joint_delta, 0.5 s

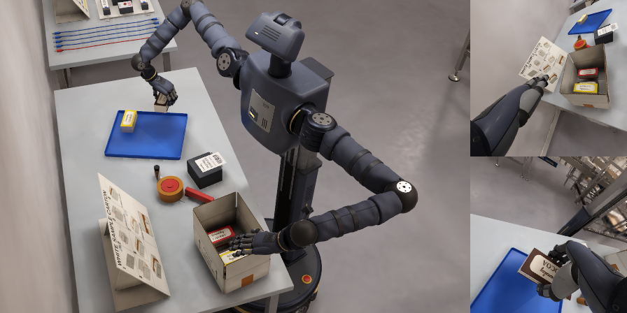R joints 30 106 -71 99 113 -76 -148, 189 -574 209, 3 -17 -98, -72 68 -14, 50, tips 15 14 124, 21 79 125, 4 79 125, -12 78 122, -28 76 109. L joints 98 95 -100 111 117 -63 -51, 401 391 341, 0 0 -100, -50 87 0, 30, tips 55 -104 74, 27 -144 97, 4 -153 102, -17 -144 98, -40 -122 85. Torso joints 828. Base. Camera 1007 1023 1648, -43 -56 -71, -81 59 2

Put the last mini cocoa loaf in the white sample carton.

R544408665535497366752485t499516498i500492499m500495499r500498500l500499500 L500500500500501500499500t501499500i500500500m500500500r500500500l500500500 B500500500
